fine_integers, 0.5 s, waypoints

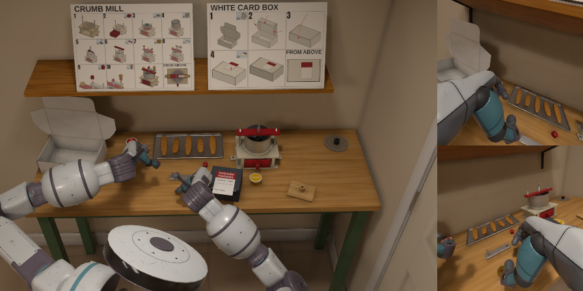R 748 173 912, 26 62 -74, 94 -35 3, 24, tips 24 27 133, 25 89 135, 9 54 93. L 774 326 974, 58 -41 -70, -58 -82 1, 26, tips 24 -26 134, 25 -91 136, 9 -54 92. Base. Camera -400 -335 2303, 69 23 -69, 32 -95 1
74823,17347,91169,-21476,-15050,-8463,2420,2396,2722,13338,2480,8922,13509,880,5441,9317,77379,32576,97435,25744,-8120,10691,2632,2393,-2572,13369,2451,-9095,13566,854,-5395,9231,0,0,0

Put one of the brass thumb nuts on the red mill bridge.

74241,21272,85451,-21518,-15038,-8454,2474,2405,2710,13340,2502,8947,13469,880,5374,9272,77404,32581,97403,25740,-8120,10691,2622,2399,-2583,13370,2427,-9098,13557,856,-5389,9221,-1,-1,-1
